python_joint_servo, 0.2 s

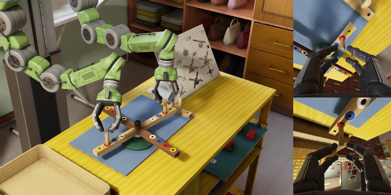R joints -21 11 42 67 90 127 105, 624 -176 156, 40 -59 -70, 83 56 0, 21, tips 18 -19 146, 18 19 147, -18 18 147, -18 -19 146. L joints -4 28 59 24 55 -132 -92, 652 136 151, 9 -11 -99, 83 56 1, 22, tips 18 19 147, 18 -19 147, -18 -18 147, -18 18 147. Torso joints 711. Base. Camera 1481 -918 987, -56 64 -53, 75 67 1
right.servo_j([-0.366, 0.193, 0.728, 1.166, 1.570, 2.215, 1.831])
right.gripper.move(0.021)
right.move_thumb(0.018, -0.019, 0.146)
right.move_index(0.018, 0.019, 0.147)
right.move_middle(-0.018, 0.018, 0.147)
right.move_ring(-0.018, -0.019, 0.146)
left.servo_j([-0.063, 0.486, 1.025, 0.413, 0.952, -2.304, -1.607])
left.gripper.move(0.022)
left.move_thumb(0.018, 0.019, 0.147)
left.move_index(0.018, -0.019, 0.147)
left.move_middle(-0.018, -0.018, 0.147)
left.move_ring(-0.018, 0.018, 0.147)
torso.move(0.711)
base.move(0.000, 0.000, 0.000)

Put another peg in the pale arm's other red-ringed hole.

right.servo_j([-0.367, 0.199, 0.746, 1.160, 1.551, 2.239, 1.803])
right.move_ring(-0.018, -0.018, 0.146)
left.servo_j([-0.061, 0.509, 1.034, 0.388, 0.971, -2.325, -1.591])
left.move_ring(-0.018, 0.019, 0.147)
